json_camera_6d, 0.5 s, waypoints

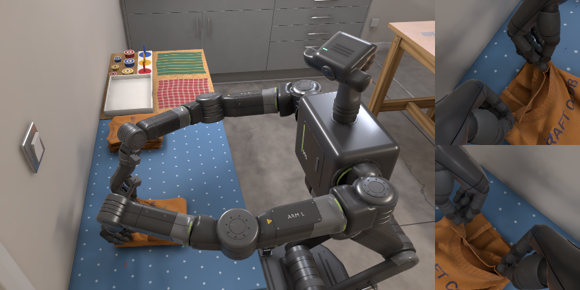R -275 181 1101, 37 78 51, -87 49 -11, 0, tips 12 47 123, 21 46 124, 4 58 127, -13 47 122, -27 49 110. L -260 262 1012, 38 61 69, 85 7 -52, 0, tips 17 -51 120, 17 -60 126, 4 -50 123, -12 -49 122, -28 -51 110. Base. Camera 1714, 2 -75 -66
{"right": {"position": [-0.275, 0.181, 1.101], "rotation": [0.333, 0.398, -0.855, -0.867, 0.485, -0.112], "gripper": 0.000, "thumb": [0.012, 0.047, 0.123], "index": [0.021, 0.046, 0.124], "middle": [0.004, 0.058, 0.127], "ring": [-0.013, 0.047, 0.122], "little": [-0.027, 0.049, 0.110]}, "left": {"position": [-0.260, 0.262, 1.012], "rotation": [0.368, -0.787, 0.495, 0.850, 0.069, -0.522], "gripper": 0.000, "thumb": [0.017, -0.051, 0.120], "index": [0.017, -0.060, 0.126], "middle": [0.004, -0.050, 0.123], "ring": [-0.012, -0.049, 0.122], "little": [-0.028, -0.051, 0.110]}, "base": [0.000, 0.000, 0.000]}

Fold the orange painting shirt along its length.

{"right": {"position": [-0.270, 0.163, 1.084], "rotation": [0.337, 0.393, -0.856, -0.863, 0.492, -0.115], "gripper": 0.000, "thumb": [0.019, 0.075, 0.107], "index": [0.019, 0.031, 0.116], "middle": [0.005, 0.044, 0.121], "ring": [-0.013, 0.048, 0.122], "little": [-0.027, 0.049, 0.110]}, "left": {"position": [-0.259, 0.243, 0.996], "rotation": [0.368, -0.787, 0.495, 0.850, 0.069, -0.522], "gripper": 0.000, "thumb": [0.020, -0.069, 0.109], "index": [0.019, -0.037, 0.117], "middle": [0.005, -0.045, 0.121], "ring": [-0.012, -0.049, 0.122], "little": [-0.027, -0.052, 0.110]}, "base": [0.000, 0.000, 0.000]}
